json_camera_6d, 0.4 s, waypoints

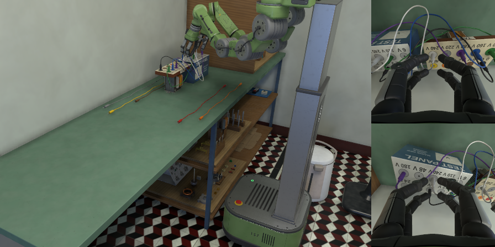R 96 -491 2207, -31 82 48, -22 43 -88, 17, tips 18 -17 147, 18 16 146, -18 17 147, -18 -16 146. L 10 -422 2051, -28 78 56, -54 36 -76, 18, tips 18 17 146, 18 -17 147, -18 -17 146, -18 17 146. Base. Camera 742, 3 -90 -44
{"right": {"position": [0.096, -0.491, 2.207], "rotation": [0.924, 0.380, -0.048, -0.220, 0.426, -0.877], "gripper": 0.017, "thumb": [0.018, -0.017, 0.147], "index": [0.018, 0.016, 0.146], "middle": [-0.018, 0.017, 0.147], "ring": [-0.018, -0.016, 0.146]}, "left": {"position": [0.010, -0.422, 2.051], "rotation": [0.793, 0.516, -0.324, -0.543, 0.357, -0.760], "gripper": 0.018, "thumb": [0.018, 0.017, 0.146], "index": [0.018, -0.017, 0.147], "middle": [-0.018, -0.017, 0.146], "ring": [-0.018, 0.017, 0.146]}, "base": [0.000, 0.000, 0.000]}

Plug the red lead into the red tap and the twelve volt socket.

{"right": {"position": [0.116, -0.530, 2.186], "rotation": [0.949, 0.314, -0.029, -0.184, 0.477, -0.859], "gripper": 0.022, "thumb": [0.018, -0.019, 0.147], "index": [0.018, 0.019, 0.146], "middle": [-0.018, 0.019, 0.147], "ring": [-0.018, -0.019, 0.146]}, "left": {"position": [0.016, -0.436, 1.992], "rotation": [0.743, 0.516, -0.427, -0.593, 0.210, -0.778], "gripper": 0.022, "thumb": [0.018, 0.019, 0.146], "index": [0.018, -0.019, 0.147], "middle": [-0.018, -0.019, 0.146], "ring": [-0.018, 0.019, 0.146]}, "base": [0.000, 0.000, 0.000]}
